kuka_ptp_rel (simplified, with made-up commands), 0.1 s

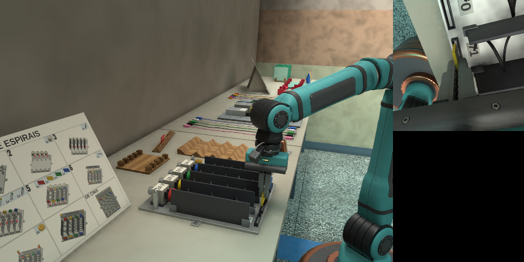R joints -35 -8 113 0 75 137, 472 288 912, 0 0 -100, 98 -21 0, 3. Base. Camera 543 1214 1348, 13 -95 -27, -99 -14 2

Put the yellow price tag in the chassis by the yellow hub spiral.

PTP_REL {A1 0.05, A2 0.09, A3 0.41, A4 0.00, A5 -0.50, A6 -0.05}
GRIP(0.0)
